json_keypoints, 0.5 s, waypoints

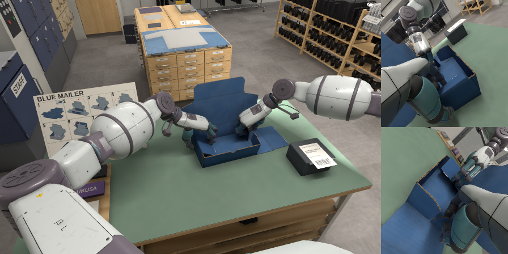R 804 -124 856, 30 2 -95, -6 100 0, 0, tips 23 47 132, 28 65 136, 9 56 79. L 764 91 877, 8 -11 -99, -4 99 -11, 60, tips 22 -24 153, 31 -104 154, 7 -104 152. Base. Camera 89 253 1535, 76 -14 -64, -21 -98 -3
{"right": {"points": [767.7, -126.5, 970.3, 804.7, -134.0, 855.9, 803.5, -114.0, 856.0], "thumb": [22.9, 46.9, 132.5], "index": [27.9, 64.9, 136.2], "middle": [8.8, 56.0, 79.0]}, "left": {"points": [754.8, 104.1, 996.0, 762.4, 130.5, 872.6, 765.6, 51.2, 881.6], "thumb": [21.9, -23.8, 153.2], "index": [30.8, -103.8, 154.1], "middle": [6.9, -104.3, 151.5]}, "base": [0.0, 0.0, 0.000]}

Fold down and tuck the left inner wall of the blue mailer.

{"right": {"points": [771.2, -124.9, 968.2, 807.9, -133.1, 853.8, 806.7, -113.2, 853.7], "thumb": [26.2, 62.4, 124.2], "index": [31.2, 48.8, 125.3], "middle": [8.8, 55.9, 79.1]}, "left": {"points": [760.8, 122.3, 962.3, 766.2, 145.2, 839.5, 770.3, 75.5, 846.7], "thumb": [21.7, -23.8, 153.2], "index": [30.0, -94.5, 154.5], "middle": [5.8, -96.1, 154.6]}, "base": [0.0, 0.3, 0.000]}
